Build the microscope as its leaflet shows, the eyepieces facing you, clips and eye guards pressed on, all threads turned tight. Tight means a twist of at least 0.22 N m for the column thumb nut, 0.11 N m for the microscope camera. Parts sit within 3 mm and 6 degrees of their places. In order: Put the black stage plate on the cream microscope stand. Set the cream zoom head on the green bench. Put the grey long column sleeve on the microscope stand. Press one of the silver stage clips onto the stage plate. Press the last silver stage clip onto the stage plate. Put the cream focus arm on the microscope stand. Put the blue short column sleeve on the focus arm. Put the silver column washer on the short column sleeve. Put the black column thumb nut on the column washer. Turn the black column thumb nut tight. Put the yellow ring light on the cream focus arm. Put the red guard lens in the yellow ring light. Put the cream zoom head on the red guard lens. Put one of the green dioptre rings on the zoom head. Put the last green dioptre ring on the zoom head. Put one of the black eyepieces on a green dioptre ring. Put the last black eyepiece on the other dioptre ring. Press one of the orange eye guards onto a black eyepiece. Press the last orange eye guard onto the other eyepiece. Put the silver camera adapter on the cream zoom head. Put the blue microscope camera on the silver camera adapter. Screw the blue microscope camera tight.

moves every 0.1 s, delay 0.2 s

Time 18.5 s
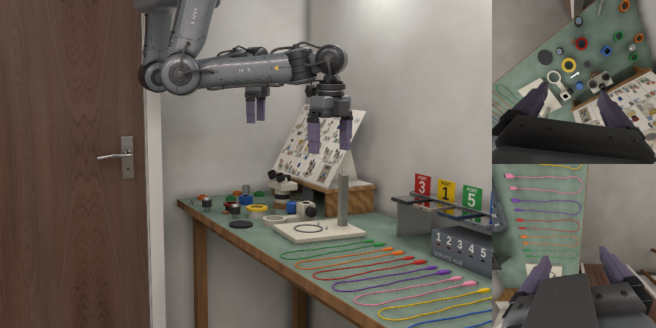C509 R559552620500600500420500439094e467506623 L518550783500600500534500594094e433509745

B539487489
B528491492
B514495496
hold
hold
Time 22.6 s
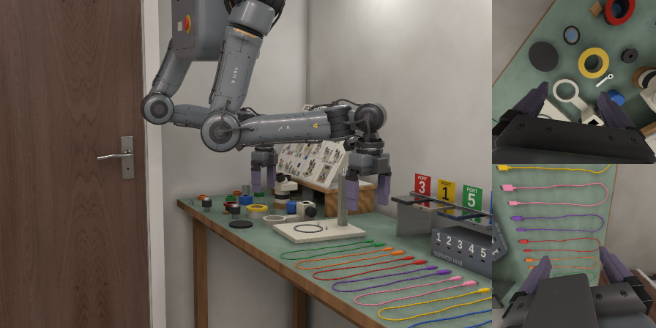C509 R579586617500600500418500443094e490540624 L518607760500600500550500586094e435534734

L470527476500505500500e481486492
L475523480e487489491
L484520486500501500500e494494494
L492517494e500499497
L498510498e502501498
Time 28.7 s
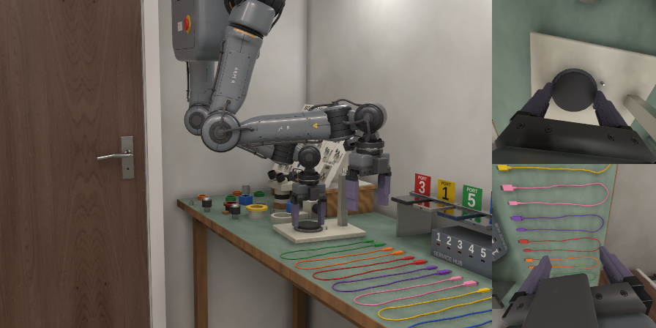C509 R579586617500600500418500443094e490540624 L553625719500600500594500533078e470544743

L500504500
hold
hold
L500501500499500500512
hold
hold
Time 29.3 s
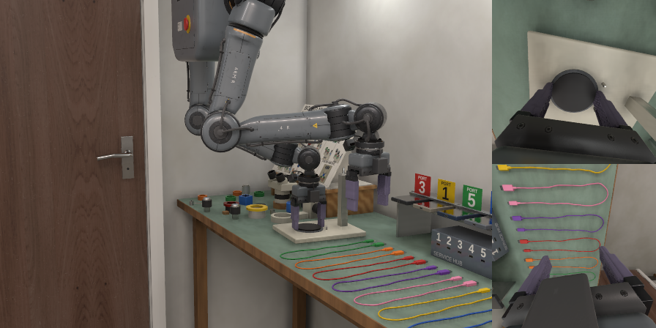C509 R579586617500600500418500443094e490540624 L553626719500600500594500533078e471544743

hold
hold
hold
L500499500
L500490500
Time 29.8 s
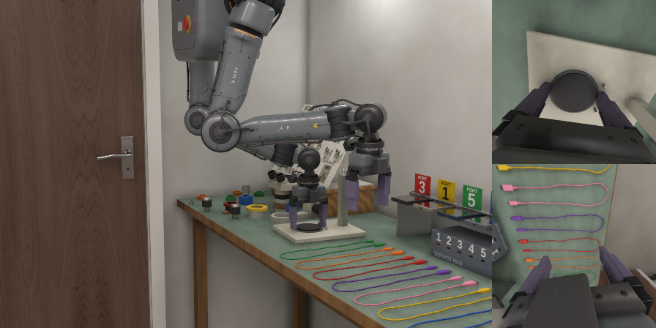C509 R579586617500600500418500443094e490540624 L553627719500600499594500533090e470544742

L500478501
L498471512
L496470526500499500500
L493473538
L492476544500499500500
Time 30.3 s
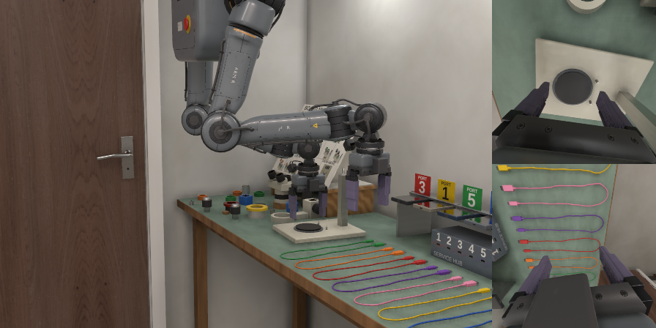C509 R579586617500600500418500443094e490540624 L553617723500600499594500534090e468544745

L492479548501498500500
L492482549
L492483549500499500500
L492484548500498501500
L492484549e501500495
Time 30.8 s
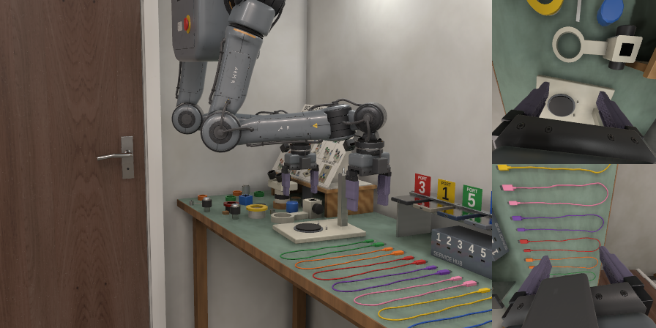C509 R579586617500600500418500443094e490540624 L549604748501600500593500536090e459543746

L492484550501498500500e504501497
L492484550e508501497
L492484549500499500500e512502498
L492485549500498500500
L492486550
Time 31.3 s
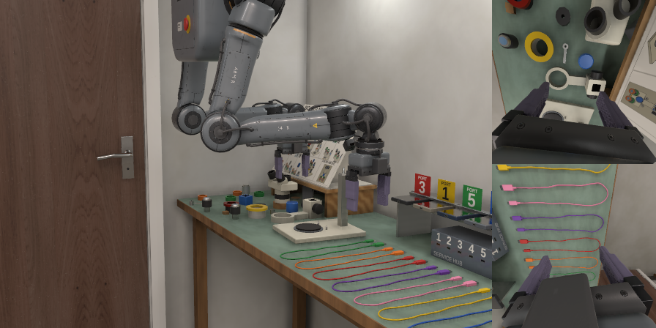C509 R579586617500600500418500443094e490540624 L544595776500600499592500539090e460543741

L492487550501499500500
L492489549501499500500
L492496545
L494503539500499501500
L496511524
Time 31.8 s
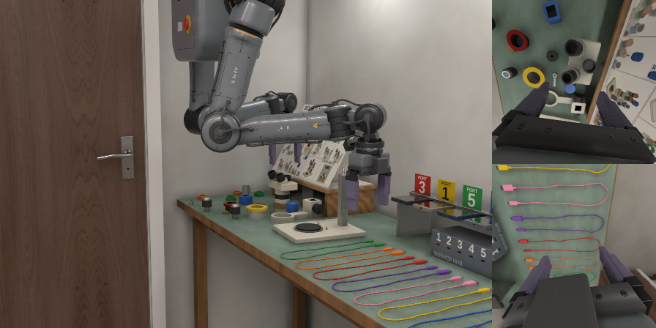C509 R579586617500600500418500443094e490541624 L540589803501600499591500541090e470544744

L499516509
L499514501
hold
hold
hold
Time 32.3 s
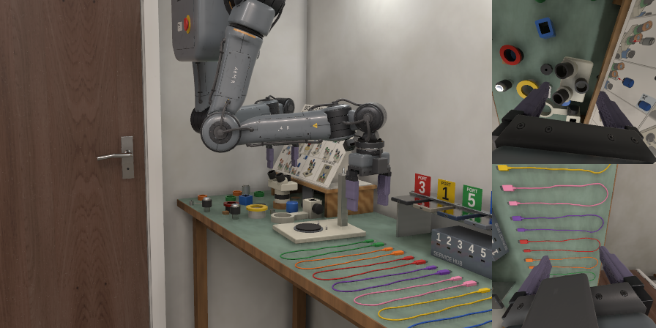C509 R579586617500600500418500443094e490541624 L538594812500600499591501542090e475544748

L501513499501500499489
L501527499
L501533499500500500500
L501532500
L501527500
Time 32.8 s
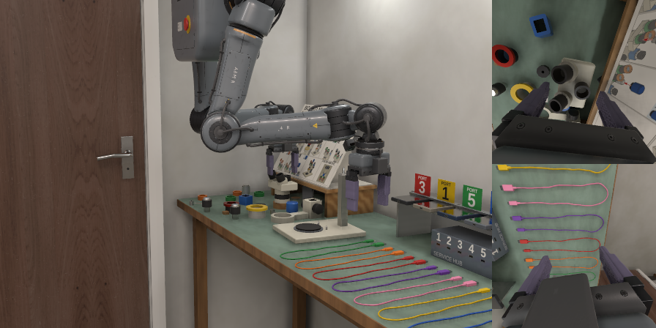C509 R579586617500600500418500443094e490541624 L538602812500600500591500542090e475544747

L500520500
L500511500
hold
hold
hold
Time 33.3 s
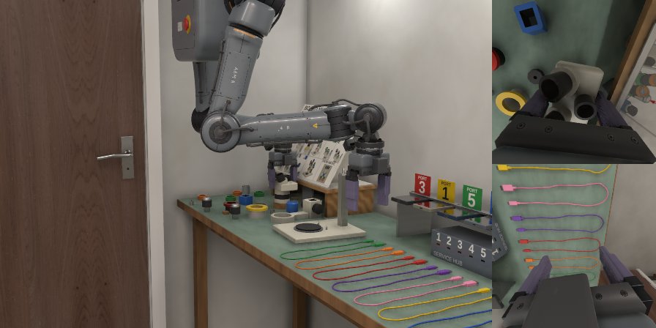C509 R579586617500600500418500443094e490541624 L539613812500600500591500542079e476544748

L500500500500500500460
L500500500500500500460
L500500500500500500460
hold
L500500500500500500460
L500500500500500500490
L500493500500500500490
L500481500500500500490
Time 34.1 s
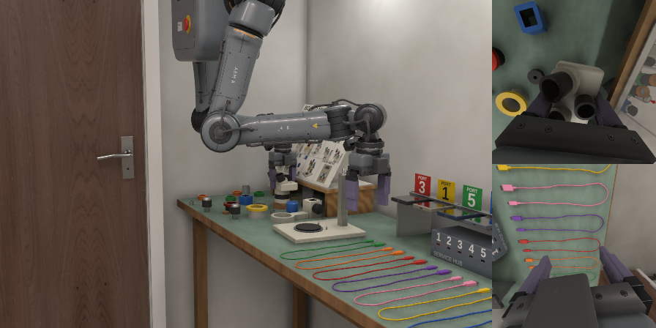C509 R579586617500600500418500443094e490541624 L539613812500600500591500542069e476544748

L499469496
L496462487
L492464475
L488475462
L485488454
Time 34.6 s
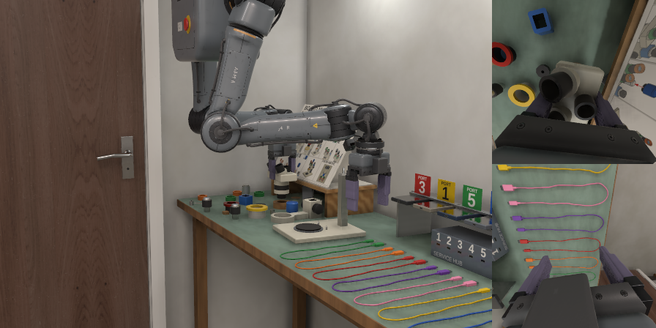C509 R579586617500600500418500443094e490541624 L538602809500600500591500542069e473544745

L483497451e462493480
L482501453
L481503454
L479503454
L476502455
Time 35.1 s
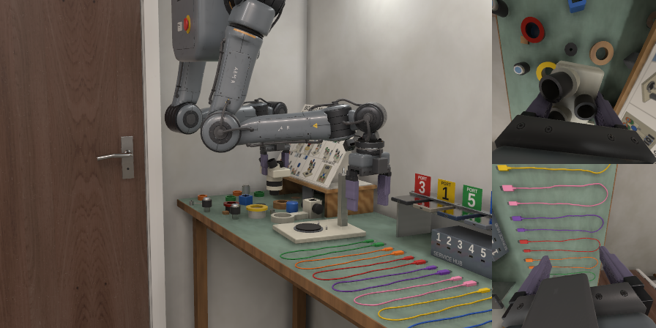C509 R579586617500600500418500443094e490541624 L529596784500600500591499542069e454541734

L474502456
L472502457
L472504459
L473508461
L477513468
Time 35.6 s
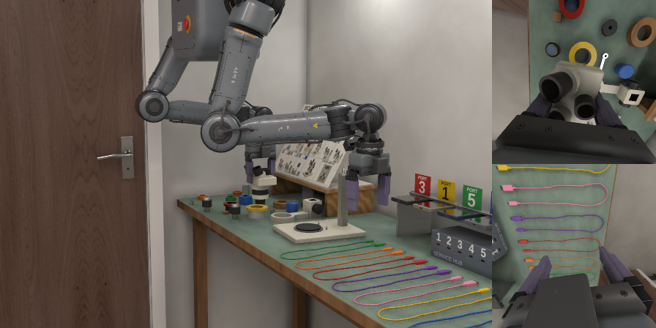C509 R579586617500600500418500443094e490541624 L515598759501600500591499542069e429531733

L484518477
L491519487
L497517495e503502496
L500511500
hold
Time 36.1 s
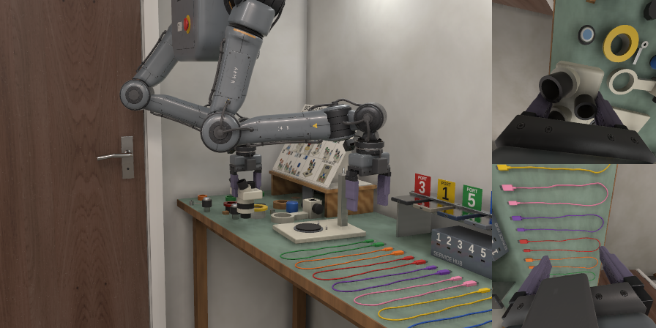C509 R579586617500600500418500443094e490541624 L504607744500600500591500542069e418524746

hold
hold
L500498500
L500499500
L499501501
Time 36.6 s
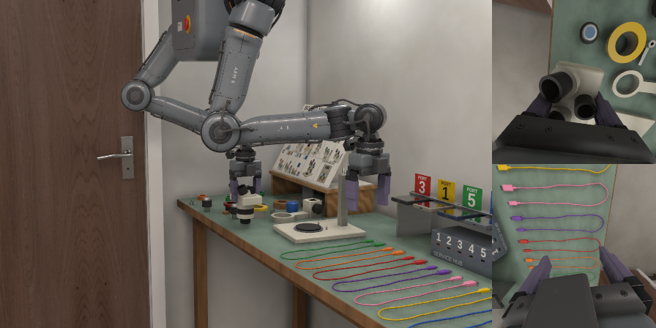C509 R579586617500600500418500443094e490541624 L504610744500600500591500542069e419525744

L500502501
L500502500
L501502500
L500502500
L500501500
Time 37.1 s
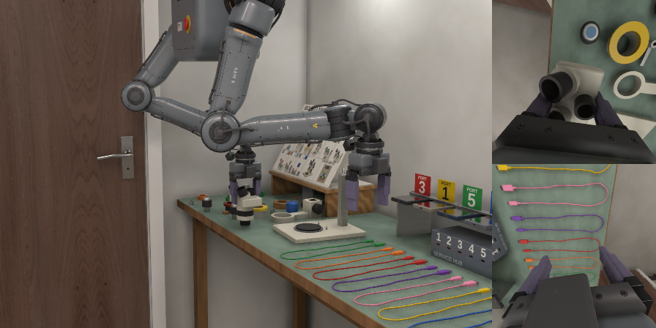C509 R579586617500600500418500443094e490541624 L504612743500600500591500542069e420525743

hold
hold
hold
L500498501
L500499501
hold
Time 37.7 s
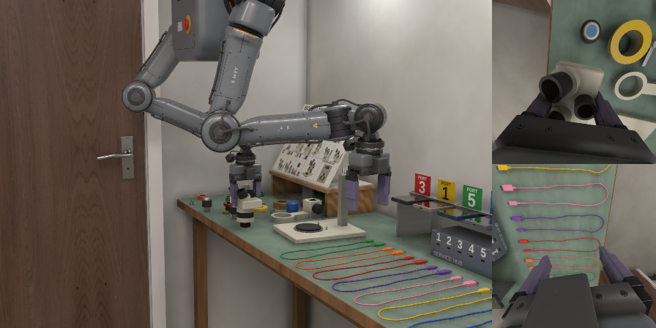C509 R579586617500600500418500443094e490541624 L504613743500600500591500542069e420525743

L500500500
hold
L500498500
hold
hold
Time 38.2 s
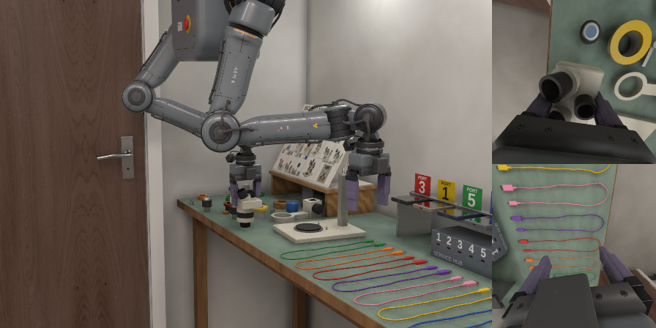C509 R579586617500600500418500443094e490541624 L504614744500600500591500542069e420525742

L500498500
hold
hold
L499500500500500500510
hold
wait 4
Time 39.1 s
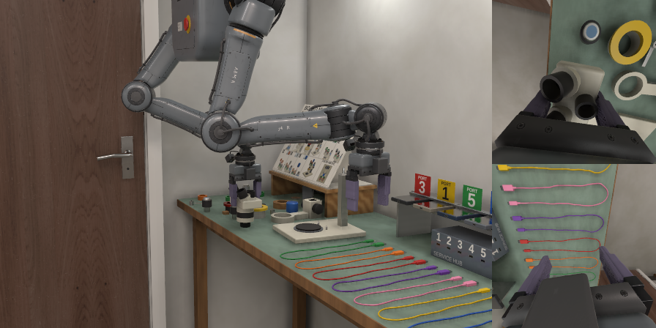C509 R579586617500600500418500443094e490541624 L504614744501600500591500542079e420525742

hold
hold
hold
hold
L501500500
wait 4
L500498500
L500487500
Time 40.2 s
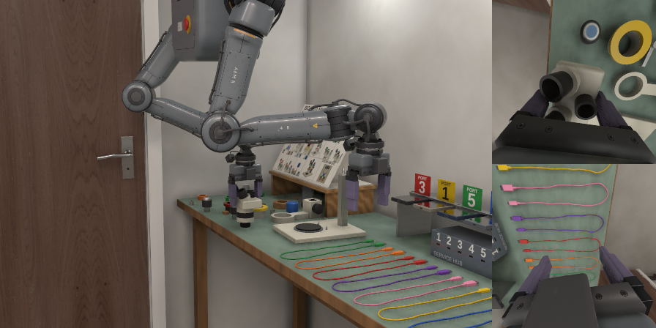C509 R579586617500600500418500443094e490541624 L504614744500600500591500542079e420525742

L500474500
L500462501
L501456502500501500500
L508462512500505500500
L515474522500511500500
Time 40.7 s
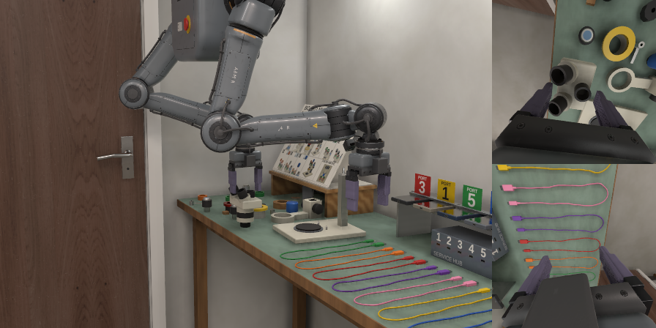C509 R579586617500600500418500443094e490541624 L504600744501600500591499542079e417523748

L518489525500515500500
L517501525500518500500
L516507525500519501500
L515509524500519500500
L515509525501519500500
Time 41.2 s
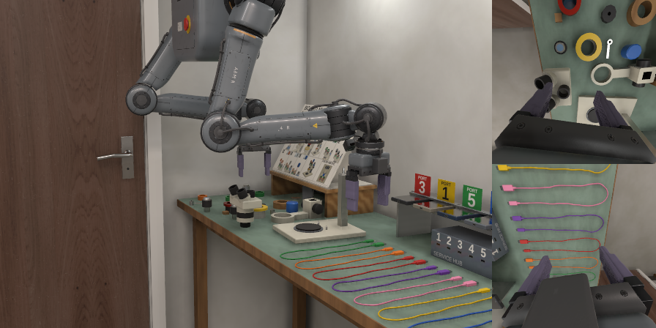C509 R579586617500600500418500443094e490541624 L512592756501600499598500517079e423527736

L514509524501518499500
L513508523504516496500
L511507519507514492500
L509505518509512489500
L509505517509510488500e486493503
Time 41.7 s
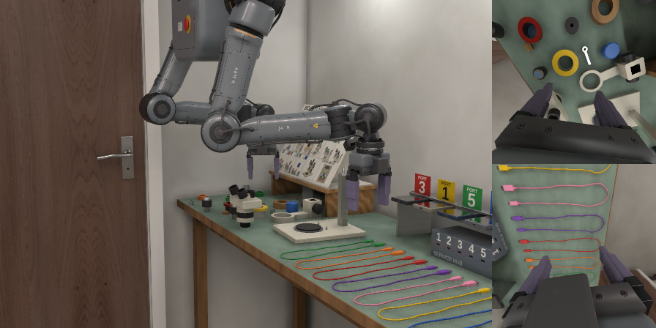C509 R579586617500600500418500443094e490541624 L521597768505600503599496484079e436534728

L510504516510510488500e483492508
L509504516511510488500e480492515
L509503517512510488500e479491520
L508503517512510488500
L508503516512509489500
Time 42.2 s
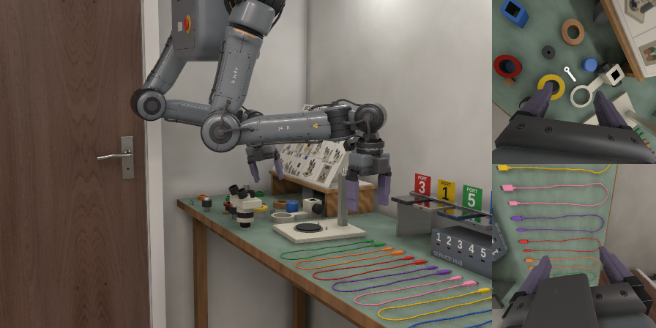C509 R579586617500600500418500443094e490541624 L526600778529594518590480462079e429530733

L508503516513509489500
L508503517514509490500
L507503517514508490500
L507502516514508490500
L506502516515508490500
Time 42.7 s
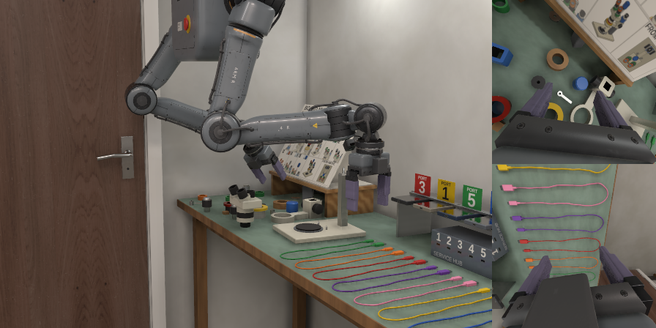C509 R579586617500600500418500443094e490540624 L530601787551580532577475441079e422526742

L506502516515507490500e501501503
L507502516515506491500
L507503516516506491500
L506503516516506491500
L505503516516505492500
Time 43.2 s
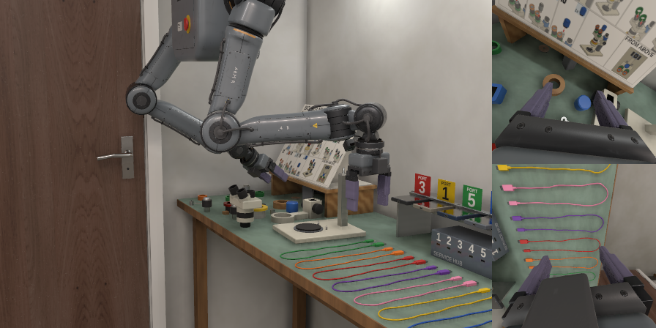C509 R579586617500600500418500443094e490540624 L534603796569557544563482425079e421526746

L506505516516504492500
L506512516516504492500
L506517516514503493500
L508516513508501496500
L509513508503500499500
